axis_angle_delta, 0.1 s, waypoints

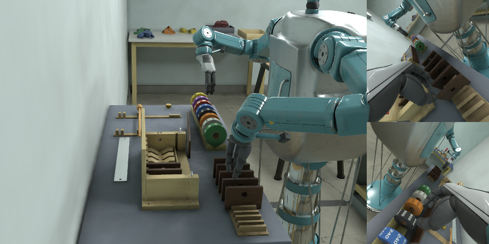R 293 -343 174, 0 0 -100, -2 100 0, 40, tips 15 19 124, 24 74 125, 6 74 125. L 307 273 119, 13 1 -99, -3 100 1, 25, tips 15 -27 124, 24 -67 126, 7 -67 125. Base. Camera 531 1236 601, -8 -94 -34, -100 8 3

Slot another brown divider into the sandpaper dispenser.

right position: 0.1 0.0 0.0; rotation: -0.44 -0.84 -0.32 0.5; gripper: 4.0; thumb: 0.0 0.1 0.0; index: 0.0 0.0 0.0; middle: 0.0 0.1 0.0
left position: -1.2 0.7 -2.1; rotation: -0.91 0.42 0.06 0.5; gripper: 2.5; thumb: 0.0 0.1 0.0; index: 0.0 0.0 0.0; middle: 0.0 0.0 0.0
base: 0.0 0.1 0.0
